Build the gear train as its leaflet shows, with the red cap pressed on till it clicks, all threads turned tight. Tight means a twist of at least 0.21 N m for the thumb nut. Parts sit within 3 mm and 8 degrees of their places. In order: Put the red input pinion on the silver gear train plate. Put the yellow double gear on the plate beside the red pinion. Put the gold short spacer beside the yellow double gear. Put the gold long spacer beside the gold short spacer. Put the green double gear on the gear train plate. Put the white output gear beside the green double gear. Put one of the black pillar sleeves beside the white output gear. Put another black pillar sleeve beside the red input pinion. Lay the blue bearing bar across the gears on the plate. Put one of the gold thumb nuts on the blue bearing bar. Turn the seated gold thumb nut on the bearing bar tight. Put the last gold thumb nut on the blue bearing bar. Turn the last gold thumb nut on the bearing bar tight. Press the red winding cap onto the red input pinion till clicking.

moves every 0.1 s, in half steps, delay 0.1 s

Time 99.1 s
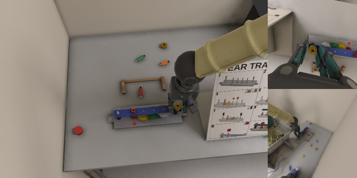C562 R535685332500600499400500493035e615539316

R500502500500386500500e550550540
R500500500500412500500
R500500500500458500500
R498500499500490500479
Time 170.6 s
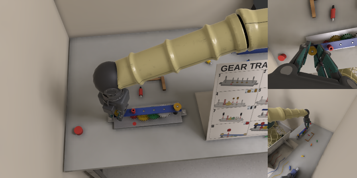C562 R483687326500600501593501464023e594585333

R497498500500606500500e486472486
R498498499502606501500
R498498499503604500500e485468483
R498498499503604500500
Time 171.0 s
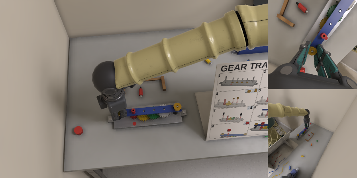C562 R483687326501600500529500404023e591578330

R498498499502606501500e482466481
R498498499502606501500
R498498499501608498500e480464477
R498498499501610498500
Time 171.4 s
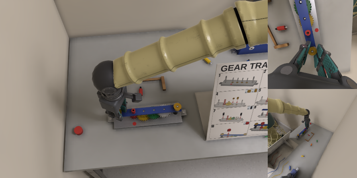C562 R483687326501600500451500413023e587571326

R498496499503610500500e477458468
R498496499503610500500
R498496499503612500500e472456462
R498496499501614498500
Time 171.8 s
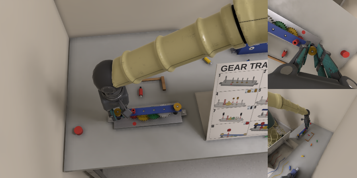C562 R483687326501600499402500479023e582563319

R498496499501616498500e463456453
R498496499501616498500
R497496498503616500500e458458443
R497496498503616500500
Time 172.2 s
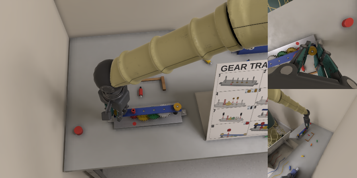C562 R483687326500600498415501553023e575554310

R497494498500616500500
R496494499500606500500e458470443
R500500500500500500500
hold
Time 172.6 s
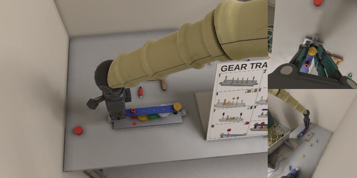C562 R483687327499600499485501599024e566547297

hold
hold
R498498499
R498498499500498500512
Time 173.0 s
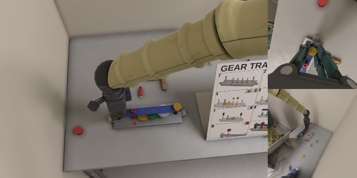C562 R483688326499600499476501597023e567548300

hold
hold
hold
hold
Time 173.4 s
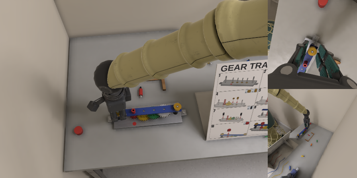C562 R483687326499600499475501597035e567548300

R500498500
R501494498500500500479
R501492498
R500496500
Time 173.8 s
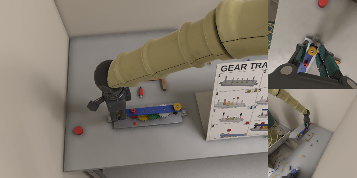C562 R483687326499600499475501597032e568548300

hold
hold
R500498500500506500500
R500498500500512500500
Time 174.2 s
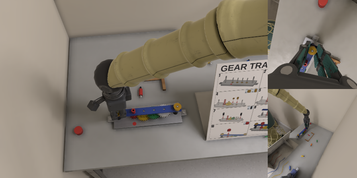C562 R483687327499600499475501597023e568547300

R500498500500516500500
R498498499500518500500
R498498499500514500500
hold
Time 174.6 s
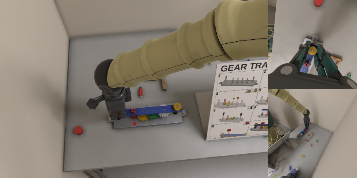C562 R483687327499600499484501599024e566547298

hold
R500498500500504500511
hold
hold
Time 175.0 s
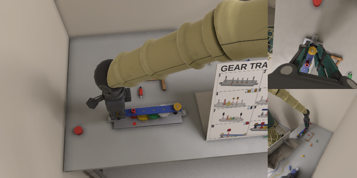C562 R483687327499600499486501599025e566547298

hold
R500496500500500500500
R497476498500496500500e513492503
R493458497500486500509
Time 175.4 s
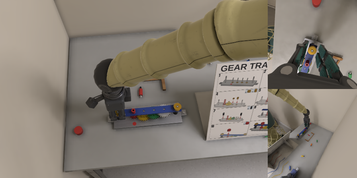C562 R483685326499600499487501599035e566546297

R482464493501464498500
R470480489501444496500
R466494488501434496500e497528520
R468498489501432496500e498530522
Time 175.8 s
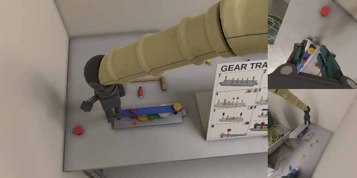C562 R478679325501600500456501590044e568546298

R472498490502432497500e496526517
R472496490502432497500e496524515
R473498489502432497500e496524515
R473500492503432500500e497522513
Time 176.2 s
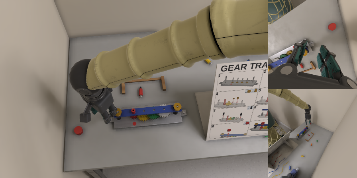C562 R471678323503600503417501556044e567552303

R476500491503432500500e499520514
R478500493504432498500e500522516
R476500491504432501500
R475500493504432501500
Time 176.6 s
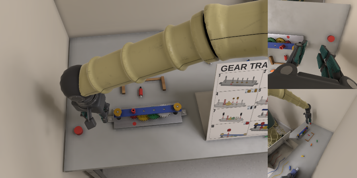C562 R466678321502600507400501507044e567557306

R478500493504432501500e505520517
R476502491503432502500e508526522
R475502493503432502500e508526522
R476504491503432502500e507528521
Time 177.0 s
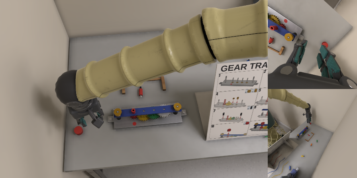C562 R461678319496599509410501456044e568561309

R475504490503432502500e507530521
R475506490502432504500e508534522
R473508492502432504500e507538523
R475512490502432504500e506544525
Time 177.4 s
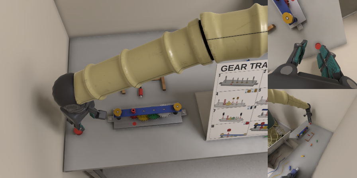C562 R456679317490599508439501420044e569568314

R473516489502432504500e504550524
R473522489499432504500
R476528491499440504500
R482534493500452503500
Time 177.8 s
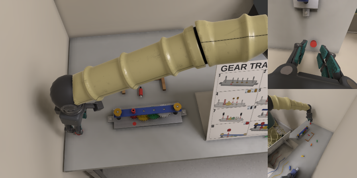C562 R449683315484599501493500400044e570579319

R488538496500472503500
R494536498e495530506
R498520499
hold
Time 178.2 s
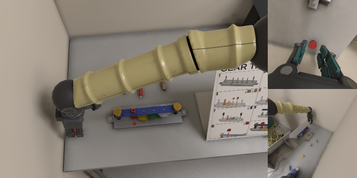C562 R447691314483599498511500401044e568588321

hold
hold
hold
R500512500
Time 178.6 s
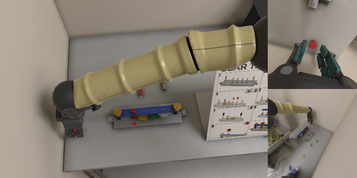C562 R447691314483598499510500401044e568588321

R501524498
R500530497
R500528500
R500522500
